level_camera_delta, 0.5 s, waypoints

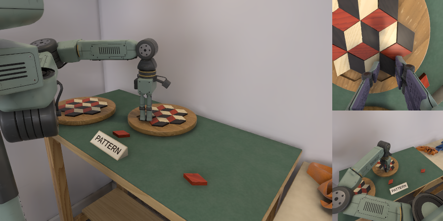R -62 360 828, 0 100 0, -17 0 -98, 33. Base. Camera 1270, 1 38 92, 100 -3 0

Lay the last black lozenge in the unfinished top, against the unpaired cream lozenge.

R500500500499500500515 B500501500
